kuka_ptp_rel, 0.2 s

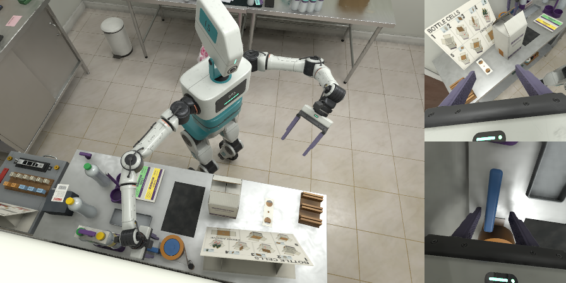R joints 79 84 -91 49 -75 77 107, 363 -712 20, 11 8 -99, -59 81 0, 70. L joints 100 31 -71 78 -60 78 -35, 521 11 337, 3 -71 -71, -100 -5 0, 100. Torso joints 372. Base. Camera 676 -580 1315, -37 31 -88, 68 74 -2

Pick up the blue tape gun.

R: PTP_REL {A1 0.04, A2 0.05, A3 0.04, A4 0.18, A5 -0.07, A6 -0.02, A7 0.11}
R: GRIP(29.9)
